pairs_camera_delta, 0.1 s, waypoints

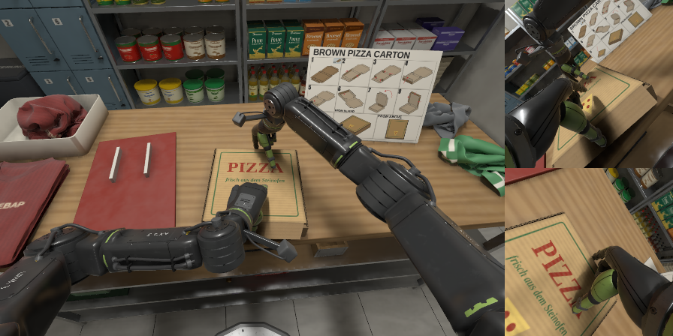R 36 -37 717, 12 83 54, -38 -46 80, 72, tips 15 -12 123, 15 106 124, 6 43 74, -10 40 66, -21 39 60. L 15 101 576, 11 37 92, -26 91 -33, 73, tips 15 13 122, 15 -106 124, 6 -43 75, -10 -40 66, -22 -39 59. Base. Head 0 49. Camera 577, 0 -66 -75

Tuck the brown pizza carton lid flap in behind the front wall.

R: position x=+0 y=+0 z=+1 rotation rx=+0.3 ry=-0.4 rz=+0.4 thumb thumb_x=+0 thumb_y=+0 thumb_z=+0 index index_x=+0 index_y=+0 index_z=+0 middle middle_x=+0 middle_y=+0 middle_z=+0 ring ring_x=+0 ring_y=+0 ring_z=-1 little little_x=+0 little_y=+0 little_z=+0 | L: position x=-1 y=+0 z=+3 rotation rx=+0.5 ry=-0.2 rz=+0.0 grip=-16 thumb thumb_x=-1 thumb_y=-11 thumb_z=+3 index index_x=+0 index_y=-1 index_z=+0 middle middle_x=+0 middle_y=+0 middle_z=+0 ring ring_x=+0 ring_y=+0 ring_z=-1 little little_x=+0 little_y=+0 little_z=+0 | base forward=+0 left=+0 turn_left=+0.0 | head pan=+0.1 tilt=-0.1
